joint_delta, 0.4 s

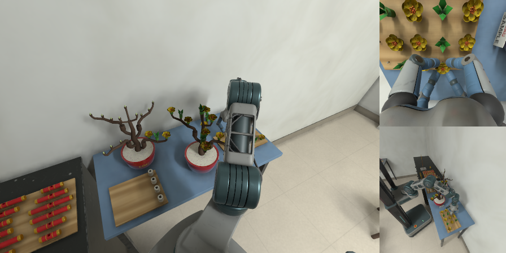R joints 80 -25 53 73 0 54 -83, 362 -563 53, 0 0 -100, 89 46 0, 26, tips 0 -22 157, 23 0 157, 0 23 157, -23 0 157. Torso joints 593. Base. Head -45 44. Camera -2 104 789, 51 -51 -69, -71 -71 0

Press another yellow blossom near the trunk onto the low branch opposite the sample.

R484503412515495572543484t500507497i489500495m500489495r510500495
